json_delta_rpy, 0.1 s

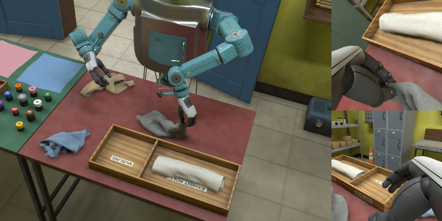R 508 -166 962, -2 69 -72, 96 21 17, 52, tips 15 13 124, 21 80 125, 4 81 125. L 554 203 861, -5 -11 -99, -44 -89 12, 0, tips 14 -42 123, 21 -54 124, 4 -55 125. Base. Camera 1644 384 2025, -69 -17 -70, -29 95 6

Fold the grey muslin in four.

{"right": {"grip": 0.55}, "left": {"position": {"x": 3.8, "y": 2.2, "z": -7.3}, "rotation": {"roll": 0.2, "pitch": -0.3, "yaw": -1.2}}}
